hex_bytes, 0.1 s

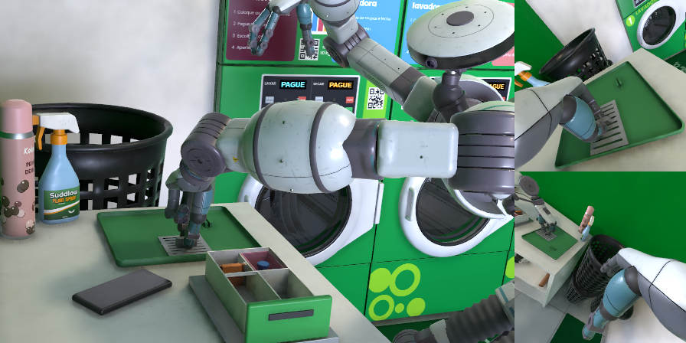R 83 217 1806, 1 100 0, -92 1 -40, 119, tips 21 -14 152, 30 130 154, 6 130 155. L -98 519 1290, -4 100 5, 47 7 -88, 0, tips 21 -43 153, 24 -69 155, 9 -53 89. Camera 550, 2 28 96, 100 -7 0

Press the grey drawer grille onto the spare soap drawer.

8008008008008008000008008008008008008008008008007FF7FC7C2800800800FFF8008008008008008008008037F1
